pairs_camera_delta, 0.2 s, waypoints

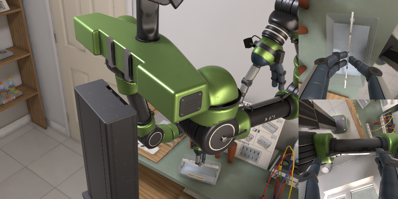R 300 -23 936, 0 85 53, 85 -28 45, 126, tips 0 -75 146, 12 74 147, -12 74 147. L 257 320 1749, 9 83 55, -39 53 -75, 0, tips 0 8 145, 12 -9 146, -12 -9 147. Base. Camera 2128, 0 -84 -54

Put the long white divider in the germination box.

R: position x=-1 y=+0 z=+0 | L: position x=-3 y=+8 z=+6 rotation rx=+0.3 ry=-0.4 rz=+0.6 thumb thumb_x=+0 thumb_y=-4 thumb_z=-1 index index_x=+0 index_y=+5 index_z=-2 middle middle_x=+0 middle_y=+5 middle_z=-2 | base forward=+0 left=+0 turn_left=+0.0
